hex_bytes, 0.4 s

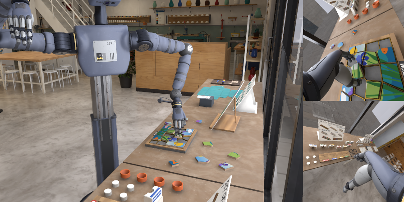R -446 57 958, 0 100 0, 35 0 -94, 96, tips 15 -12 123, 21 106 124, 4 106 125, -13 107 122, -28 104 102. L 142 633 1442, 0 100 0, -11 0 99, 67, tips 15 -6 124, 24 -88 125, 6 -88 125, -10 -40 66, -21 -39 60. Camera 696, 0 29 96, 100 1 0

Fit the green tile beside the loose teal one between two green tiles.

8008008008008008000008008008008008008008008008008008008008008008007FB7CE76980A81AB936C57FF7B3800800842800800849802800800800800800800
